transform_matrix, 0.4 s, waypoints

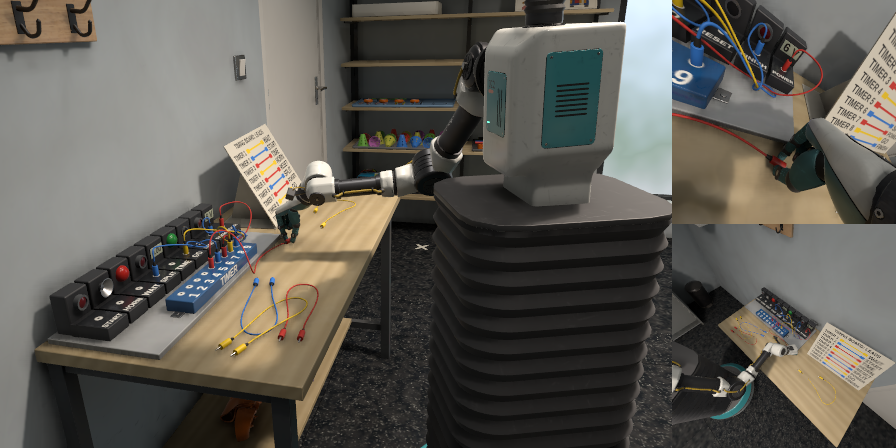R 464 -552 735, 1 1 -100, 76 -65 0, 1, tips 15 35 124, 16 58 126, 6 44 73, -10 40 65, -21 39 58. Base. Camera 456 934 1307, -8 -94 -34, -99 10 -3
matrix: 0.648 0.762 0.006 0.464 0.762 -0.648 0.005 -0.552 0.007 0.001 -1.000 0.735; gripper: 0.001; thumb: 0.015 0.035 0.124; index: 0.016 0.058 0.126; middle: 0.006 0.044 0.073; ring: -0.010 0.040 0.065; little: -0.021 0.039 0.058
base: 0.000 0.000 0.000

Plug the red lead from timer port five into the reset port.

matrix: 0.648 0.761 0.000 0.463 0.761 -0.648 0.009 -0.551 0.006 -0.006 -1.000 0.733; gripper: 0.000; thumb: 0.016 0.045 0.121; index: 0.018 0.048 0.123; middle: 0.006 0.044 0.068; ring: -0.010 0.040 0.061; little: -0.020 0.040 0.055
